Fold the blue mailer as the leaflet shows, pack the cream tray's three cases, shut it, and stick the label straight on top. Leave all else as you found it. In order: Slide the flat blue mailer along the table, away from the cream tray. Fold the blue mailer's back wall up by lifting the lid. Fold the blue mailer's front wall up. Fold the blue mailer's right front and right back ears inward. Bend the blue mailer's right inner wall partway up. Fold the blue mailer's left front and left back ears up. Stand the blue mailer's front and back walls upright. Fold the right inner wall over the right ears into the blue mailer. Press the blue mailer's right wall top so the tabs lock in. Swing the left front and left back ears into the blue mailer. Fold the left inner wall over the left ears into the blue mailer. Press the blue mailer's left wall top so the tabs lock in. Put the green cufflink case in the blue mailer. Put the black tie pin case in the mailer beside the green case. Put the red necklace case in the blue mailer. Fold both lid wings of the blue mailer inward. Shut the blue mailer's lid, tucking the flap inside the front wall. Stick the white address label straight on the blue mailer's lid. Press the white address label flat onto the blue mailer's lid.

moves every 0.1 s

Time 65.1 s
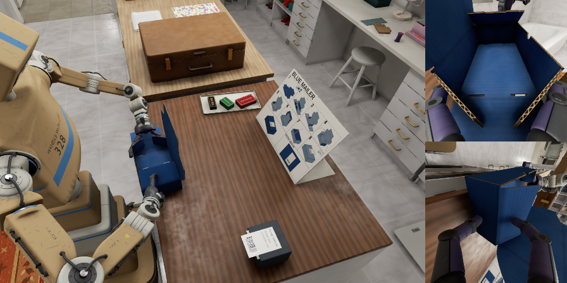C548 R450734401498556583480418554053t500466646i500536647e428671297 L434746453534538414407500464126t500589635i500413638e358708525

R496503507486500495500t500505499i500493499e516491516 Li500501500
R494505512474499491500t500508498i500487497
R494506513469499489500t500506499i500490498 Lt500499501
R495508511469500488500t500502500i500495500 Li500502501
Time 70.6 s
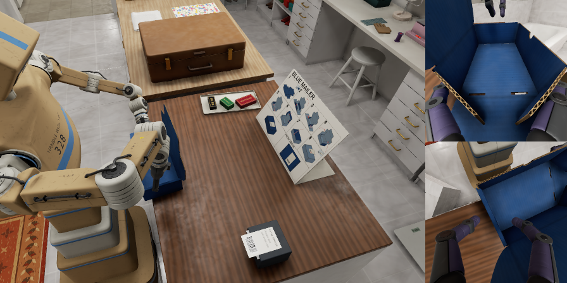C548 R451726403482597518515484598059t500462646i500537646e447642342 L434746454534538414407500464126t500594633i500413638e358707525

R501499496510538523500
R501499496510540523500
R500499497510538522500 Li500496497
R499499497510537521500e487526459 Li500500501
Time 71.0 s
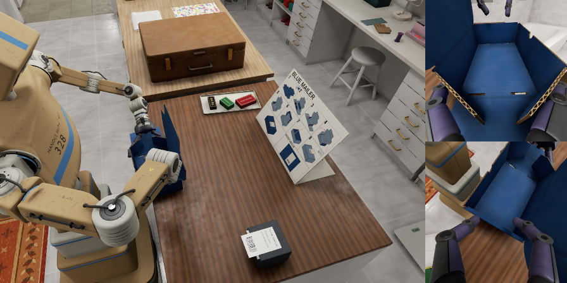C548 R451726403470583546570486570060t500462646i500538646e446653326 L434746453534538414407500464126t500594633i500411637e358707525

R498500498512534521500 Li500497498
R498502499516528521500 Lt500498502i500497498
R498506500521519520500
R498510502527511518500
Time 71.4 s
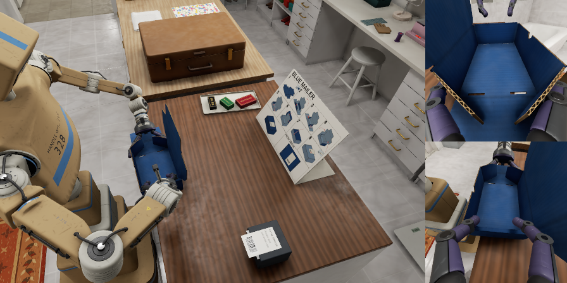C548 R451727404469558575592499539060t500462646i500538646e438666310 L434746453534538414407500464126t500593634i500409635e358707525

R499513502528505514500
R499513501522502508500
R498512502514500505500
R497510501507500502500
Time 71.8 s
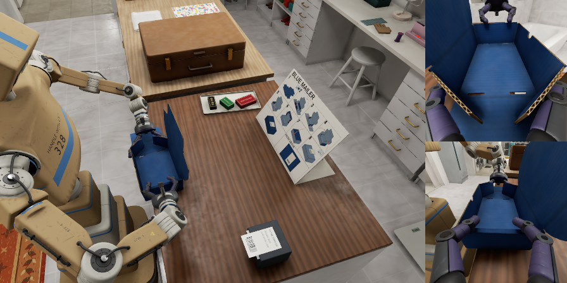C548 R451732404465532588593500536060t500462646i500538646e434679308 L434746453534538414407500464126t500593634i500408635e358707525

R498509501
R498509501
R498508500
R498508499i500500501
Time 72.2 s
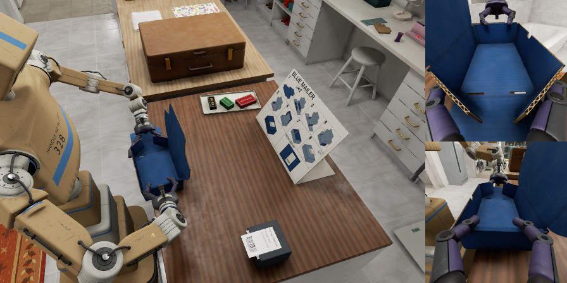C548 R451733405466530589593500536060t500462646i500538646e433681310 L434746453534538414407500464126t500592634i500408635e358707525

Rt500499500
hold
hold
hold
R498504499t500499501 Lt500501499i500499499
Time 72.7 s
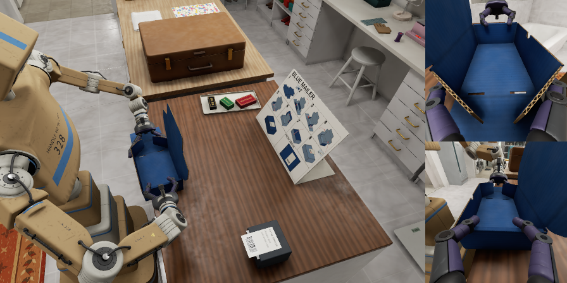C548 R451733405466530589593500536060t500461646i500538647e434681310 L434746453534538414407500464126t500592634i500408635e358707525

R497495503495500498500 L499496498t500504497i500496498
R496485510491500497500t500505501i500495500 L499494497
R494483520486500494500t500505500 L497494501
R491489527481500492500t500505500i500495500e516480516 L494495509t500501499
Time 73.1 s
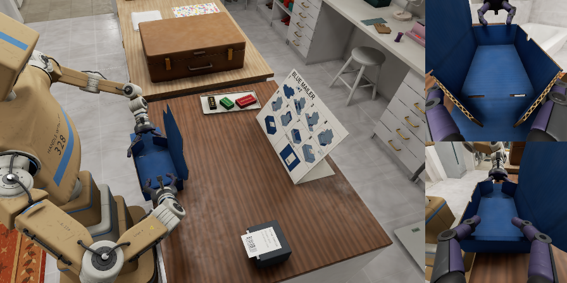C548 R450730409467542585593500536054t500464647i500535647e435677310 L434744453534538414407500464126t500596632i500404633e358707525

R488504531479500491500t500502499i500498499e520483528 L491496516500501499500
R487516533480500492500t500510498i500486497 L490498521t500492506i500505502
R488524531483500493500t500503500i500497500 L492499519t500493505
R489526526487500495500t500506499i500491499 L494499515t500493505i500505503
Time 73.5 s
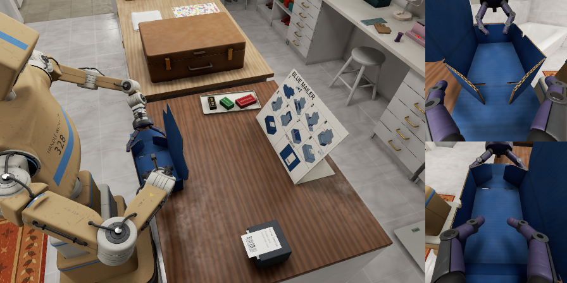C548 R446735420473565571593500536040t500471645i500528645e443673324 L431744460533538414407501464126t500592634i500407634e354705529

R492524518492500497500t500497501i500504501 L494499511t500499501
R494521511496500498500 L495499509t500496502i500506503
R495519507 L496499507t500499501i500503503
R496518505t500499500 L497499505t500496502i500506503
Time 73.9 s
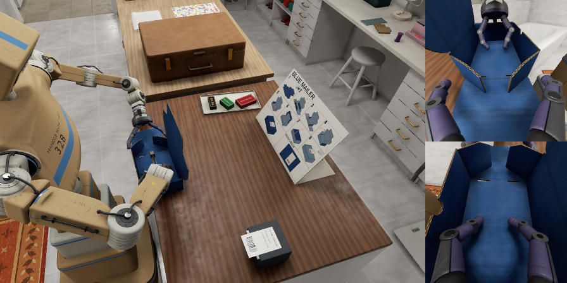C548 R443745428475573563593500536043t500469646i500529646e444677333 L430744465533538413407501464126t500588638i500412637e353703531

R498510502 L498499503t500497502i500502502
R499504500 L498498502t500489507i500511507
R499504499
L499498500t500491505i500510506
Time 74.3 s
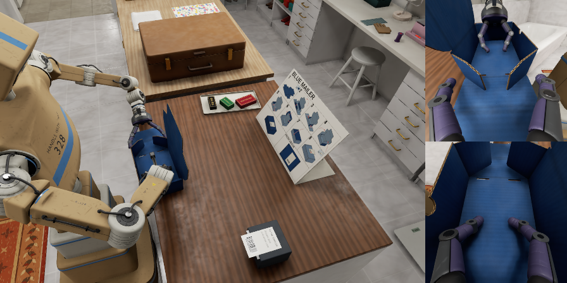C548 R443748429475573564593500536044t500469646i500530646e444678334 L429744466533538413407501464126t500578644i500420643e352703532

Ri500501501 L499498500t500492502i500511503
L499498501t500498500i500506502
Ri500502501 L499498501t500489504i500521507
L499498501t500501500i500502500
